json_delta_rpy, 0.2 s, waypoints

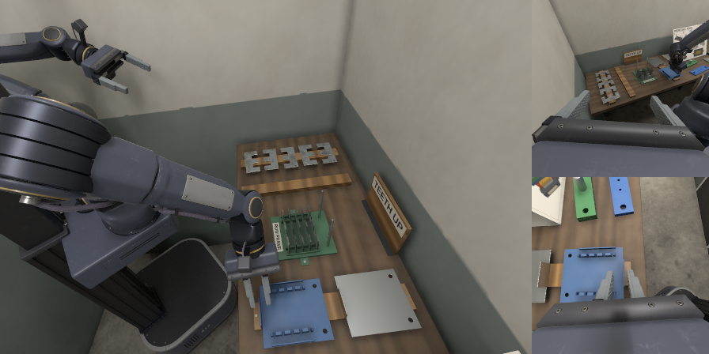R 177 -567 931, -28 -45 -85, -84 54 -1, 24. L 263 60 1241, 53 -73 -43, -84 -52 -14, 110. Base. Camera 95 -754 1508, 42 57 -70, 75 -66 -8

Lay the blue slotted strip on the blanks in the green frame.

{"right": {"position": {"x": -13.2, "y": -8.0, "z": -3.8}, "rotation": {"roll": -0.5, "pitch": 1.3, "yaw": -3.5}}, "left": {"position": {"x": 0.0, "y": 0.1, "z": -0.1}, "rotation": {"roll": -0.1, "pitch": 0.0, "yaw": 0.0}}, "base": {"forward": 0.0, "left": -0.1, "turn_left": 0.0}}
